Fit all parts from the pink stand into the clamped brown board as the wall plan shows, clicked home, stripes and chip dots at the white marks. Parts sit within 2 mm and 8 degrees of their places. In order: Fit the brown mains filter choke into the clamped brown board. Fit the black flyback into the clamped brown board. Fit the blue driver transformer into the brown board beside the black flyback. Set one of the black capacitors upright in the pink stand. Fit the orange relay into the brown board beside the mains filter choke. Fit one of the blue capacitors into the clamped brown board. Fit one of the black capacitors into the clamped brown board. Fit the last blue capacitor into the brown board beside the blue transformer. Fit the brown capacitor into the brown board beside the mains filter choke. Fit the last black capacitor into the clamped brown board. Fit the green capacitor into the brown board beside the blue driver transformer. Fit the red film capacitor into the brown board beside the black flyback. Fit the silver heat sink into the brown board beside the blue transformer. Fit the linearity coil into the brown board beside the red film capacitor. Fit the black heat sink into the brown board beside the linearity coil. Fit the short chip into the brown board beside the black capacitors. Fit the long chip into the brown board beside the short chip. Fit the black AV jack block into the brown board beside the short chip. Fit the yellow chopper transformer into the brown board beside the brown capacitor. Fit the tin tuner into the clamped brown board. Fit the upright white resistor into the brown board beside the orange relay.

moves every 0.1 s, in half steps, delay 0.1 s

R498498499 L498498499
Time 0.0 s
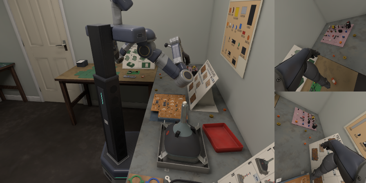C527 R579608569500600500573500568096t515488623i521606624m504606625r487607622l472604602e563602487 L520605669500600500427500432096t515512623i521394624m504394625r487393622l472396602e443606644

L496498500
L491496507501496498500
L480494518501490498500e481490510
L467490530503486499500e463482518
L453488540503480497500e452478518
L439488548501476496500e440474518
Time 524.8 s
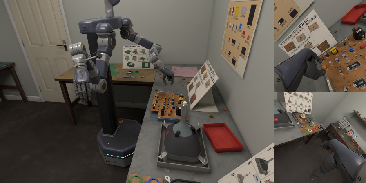C527 R427595439500600500525500403096t515488623i521606624m504606625r487607622l472604602e425610498 L551635541503600500402503519011t515472625i515434625m507457574r490460566l479461559e534586625

done
